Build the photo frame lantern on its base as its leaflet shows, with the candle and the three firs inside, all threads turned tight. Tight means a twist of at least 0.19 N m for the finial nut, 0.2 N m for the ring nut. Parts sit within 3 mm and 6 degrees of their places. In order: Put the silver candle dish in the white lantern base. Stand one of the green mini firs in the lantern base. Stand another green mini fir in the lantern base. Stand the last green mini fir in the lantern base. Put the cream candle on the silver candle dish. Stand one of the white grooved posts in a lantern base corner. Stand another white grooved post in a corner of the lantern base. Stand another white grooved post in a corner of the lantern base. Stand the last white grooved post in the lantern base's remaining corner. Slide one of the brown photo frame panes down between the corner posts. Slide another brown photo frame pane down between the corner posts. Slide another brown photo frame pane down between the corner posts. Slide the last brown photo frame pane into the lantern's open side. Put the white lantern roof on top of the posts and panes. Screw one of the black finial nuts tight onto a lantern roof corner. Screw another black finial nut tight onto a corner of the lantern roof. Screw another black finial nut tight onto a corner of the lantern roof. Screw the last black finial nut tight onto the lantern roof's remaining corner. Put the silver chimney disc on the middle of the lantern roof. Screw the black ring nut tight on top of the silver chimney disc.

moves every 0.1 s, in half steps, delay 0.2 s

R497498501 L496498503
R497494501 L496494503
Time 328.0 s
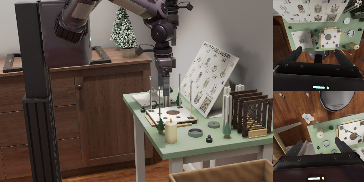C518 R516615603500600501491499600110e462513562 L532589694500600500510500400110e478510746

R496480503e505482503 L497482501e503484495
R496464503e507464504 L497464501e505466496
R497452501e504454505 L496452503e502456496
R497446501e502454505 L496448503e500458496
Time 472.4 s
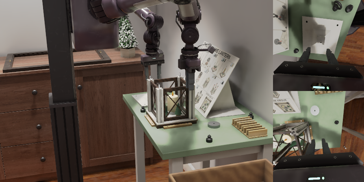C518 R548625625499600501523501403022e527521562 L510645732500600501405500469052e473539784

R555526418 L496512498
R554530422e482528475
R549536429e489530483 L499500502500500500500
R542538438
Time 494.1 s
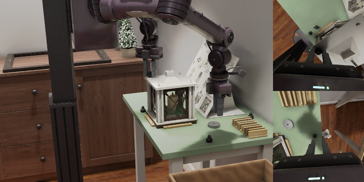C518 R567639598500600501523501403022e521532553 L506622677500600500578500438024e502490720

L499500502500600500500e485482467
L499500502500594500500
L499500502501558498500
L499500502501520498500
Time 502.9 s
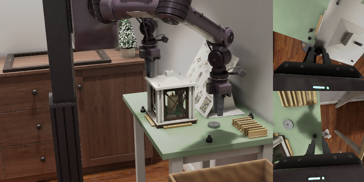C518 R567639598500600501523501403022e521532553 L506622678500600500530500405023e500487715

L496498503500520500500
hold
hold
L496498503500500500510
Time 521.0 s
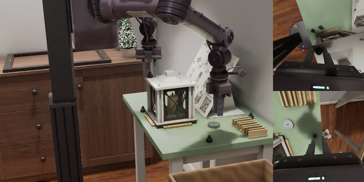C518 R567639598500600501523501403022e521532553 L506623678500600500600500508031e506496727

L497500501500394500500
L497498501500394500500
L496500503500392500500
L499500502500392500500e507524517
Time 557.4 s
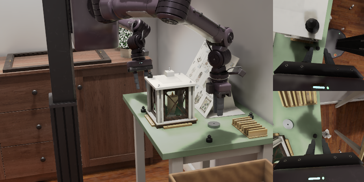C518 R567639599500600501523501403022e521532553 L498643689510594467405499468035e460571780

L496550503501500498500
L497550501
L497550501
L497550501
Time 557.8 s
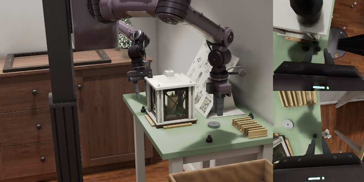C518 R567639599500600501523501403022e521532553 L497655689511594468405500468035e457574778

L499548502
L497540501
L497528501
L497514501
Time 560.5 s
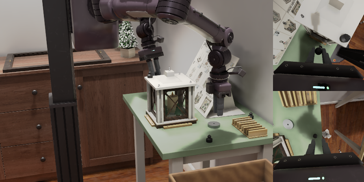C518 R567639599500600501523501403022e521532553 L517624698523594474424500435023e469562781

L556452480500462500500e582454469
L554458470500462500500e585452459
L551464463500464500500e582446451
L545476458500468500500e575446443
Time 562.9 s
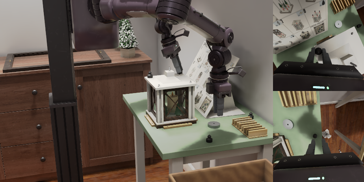C518 R567639599500600501523501403022e521532553 L540621686533594489469500405023e500543764

L497502501500500500510
L497502501500500500508
hold
hold
L497498501499500502500
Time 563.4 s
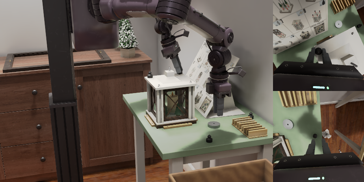C518 R567639599500600501523501403022e521532553 L540621686533594489469500405032e501543763

L496498500503500511500
L496500503508500520500e525476470
L497500501509500530500e533458459
Re504500505 L497500501510500532500e535450451
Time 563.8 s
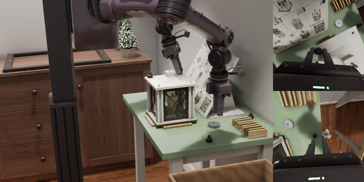C518 R567639599500600501523501403022e521532553 L540622686527596491469500405031e503540760

L496500503511500531500e531454451
L496500503509500525500e524464454
L495500502504500514500
L496498503
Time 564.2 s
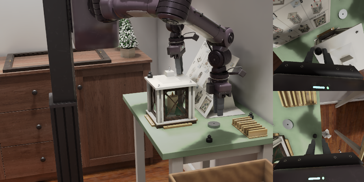C518 R567639598500600501523501403022e521533553 L540622686504600499469500405031e510531750

L496496503500500500500
hold
L497500501500498500500
L500500500500484500500e503482490
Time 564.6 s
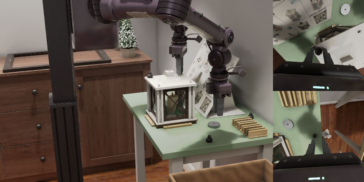C518 R567639599500600501523501403022e521533553 L540622686500600500469500405031e510530749

L498500499500468500500e503468486
L496498503500458500500e501474489
L496498503500454500500
L496498503500470500500
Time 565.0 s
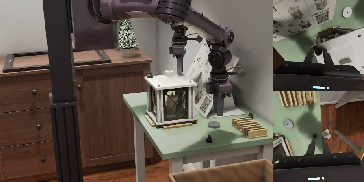C518 R567639598500600501523501403022e521533553 L540622686500600500485500401031e510525748

hold
hold
L497500501498500499482
hold
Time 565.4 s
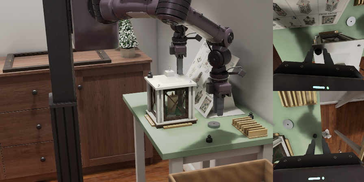C518 R567639599500600501523501403022e521533553 L540622686500600500503500400031e510526748

hold
hold
hold
hold
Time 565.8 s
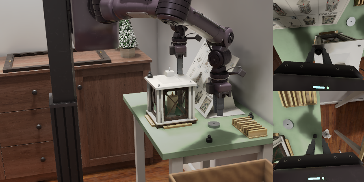C518 R567639599500600501523501403022e521533553 L540622686500600500503500400024e510526748

L497498501500518500500
L497498501500538500500
L497498501500566500500e502484492
L497498501500594500500
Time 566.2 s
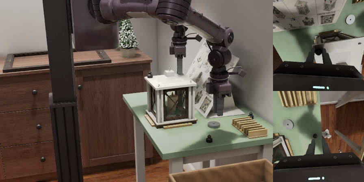C518 R567639599500600501523501403022e521533553 L540622686500600500489500401024e510526748

L497498501500604500500e501472485
L497498501500606500500
L497498501500608500500
L497498501500606500500e500472482
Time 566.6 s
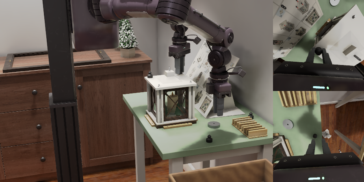C518 R567639598500600501523501403022e521533553 L540622686500600500423500436024e510520746

L497498501500606500500
L499498502500606500500
L499498502500606500500e498468478
L499498502500606500500
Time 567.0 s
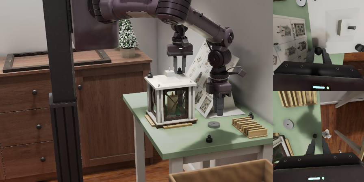C518 R567639598500600501523501403022e521533553 L540622686500600500401500512024e510514742

L499498502500608500500
L499498502500608500500
L499498502500606500500
L499498502500606500500e499486484
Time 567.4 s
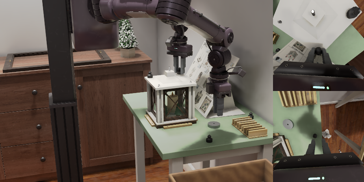C518 R567639599500600501523501403022e521533553 L540622686499600500441500581024e509507738

L499498502500606500500e501498494
L500496500500606500500e500496496
L500496500500606500500e503502499
L500496500498608499500e501502498
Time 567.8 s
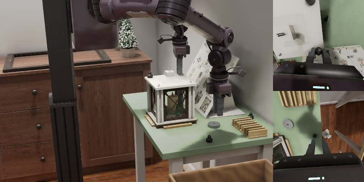C518 R567639599500600501523501403022e521533553 L540622686499600500519500598024e509505736

L500496500498608499500e501502498
L500496500498606499500e502504501
L500496500498606499500e501500498
L498496499498606499500e502504501
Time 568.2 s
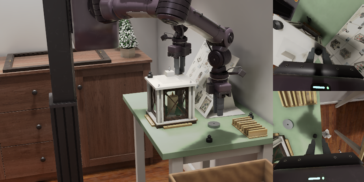C518 R567639599500600501523501403022e521533553 L540622686500600501585500553024e509505736

L498496499500608500500e500502500
L497496501500606500500e500502500
L497496501498606499500
L497496501500606500500e500496496
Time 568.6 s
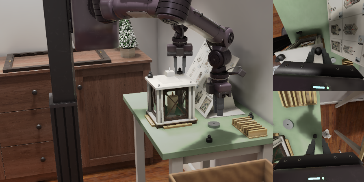C518 R567639599500600501523501403022e521533553 L540622686500600501597500474024e509505736

L497496501500608500500
L497496501500600500500
L497496501500562500500
hold
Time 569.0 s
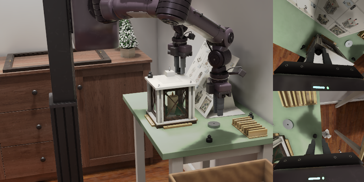C518 R567639599500600501523501403022e521533553 L540622686501600500548500413024e508502733

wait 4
L495494502
hold
hold
L496494500500500500510
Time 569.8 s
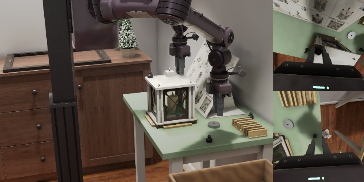C518 R567639598500600501523501403022e521533553 L540622686500600500541500409024e508502733

L496494500500500500507
hold
L497494501
L498498504500498500500
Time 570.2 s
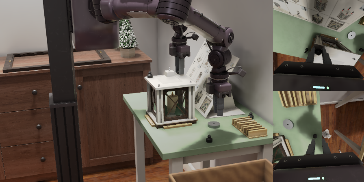C518 R567639599500600501523501403022e521533553 L540622686501600500541500409034e507501733

L498500504500484500500
L498502504500464500500
L496502503500434500500
L497500501500408500500
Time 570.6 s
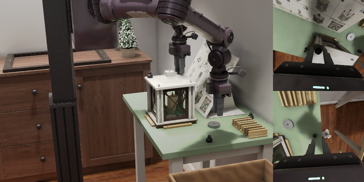C518 R567639598500600501523501403022e521533553 L540622686500600500553500415031e508502734

L497498501500398500500
L496498503500394500500
L496500503500394500500
L497500501498394499500
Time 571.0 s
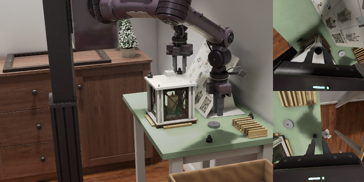C518 R567639598500600501523501403022e521533553 L540622686500600501597500474031e509509739

L497498501501394498500
L497498501500394500500e505526507
L497498501500394500500
L497498501500394500500
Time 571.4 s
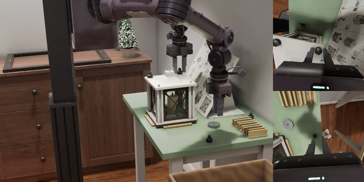C518 R567639599500600501523501403022e521533553 L540622686500600500585500553031e510515743

L497500501500396500500
L496500503501396498500
L496500503501394498500e503526508
L497498501500394500500
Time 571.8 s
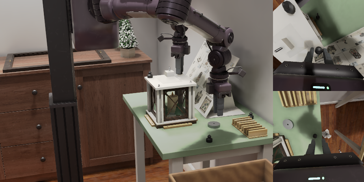C518 R567639598500600501523501403022e521533553 L540622686500600500520500598031e510522746

L497498501500394500500e502504496
L497500501500394500500
L497498501500394500500e501500498
L496500503500396500500e501498498
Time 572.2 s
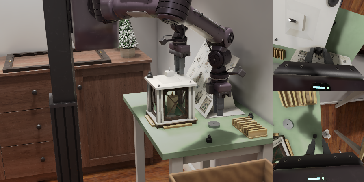C518 R567639598500600501523501403022e521533553 L540622686500600500442500581031e510525747

L499498502500396500500e501502498
L497498501500394500500e501500498
L497498501500394500500e502504496
L497498501500394500500e501500498
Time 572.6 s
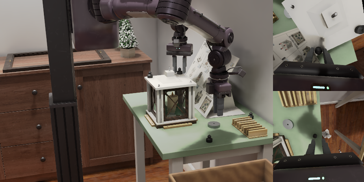C518 R567639599500600501523501403022e521533553 L540622686499600500401499514031e510524748

L497500501500394500500e502502496
L497498501500394500500e501500498
L497500501500394500500e501500498
L498498504500394500500
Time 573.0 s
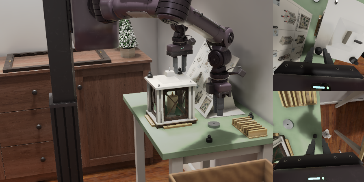C518 R567639598500600501523501403022e521533553 L540622686500600500422499438031e510524748

L496498503500394500500
L496500503500402500500e502520501
L499500502500440500500
L497498501500478500500
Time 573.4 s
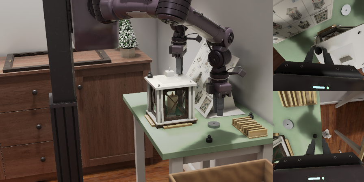C518 R567639599500600501523501403022e521533553 L540622686500600500489500401031e510528749

hold
L497500501500502500482
hold
hold
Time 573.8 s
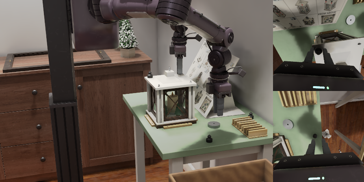C518 R567639598500600501523501403022e521533553 L540622686500600500499500400031e510528749

hold
L497498501
hold
hold
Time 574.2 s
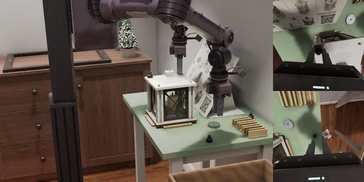C518 R567639599500600501523501403022e521533553 L540622686500600500498500400023e510528749

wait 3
L497500501
hold
hold
L497500501500516500500
L497500501500536500500
L497500501498566499500
L497500501498592499500
L497500501500604500500e502474488
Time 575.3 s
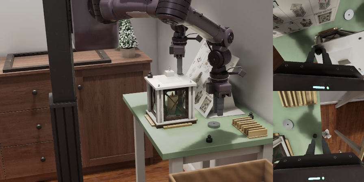C518 R567639599500600501523501403022e521533553 L540622686500600500470500405023e510527748

L497500501500606500500
L497500501500606500500
L497500501500606500500e500474487
L497500501500606500500
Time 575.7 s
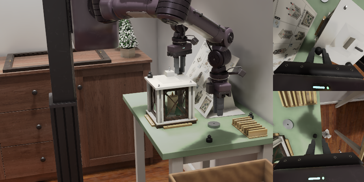C518 R567639598500600501523501403022e521533553 L540622686500600500410500455023e510521746

L497500501500606500500
L497500501500606500500e500472482
L497500501500606500500
L497500501500606500500e498470478
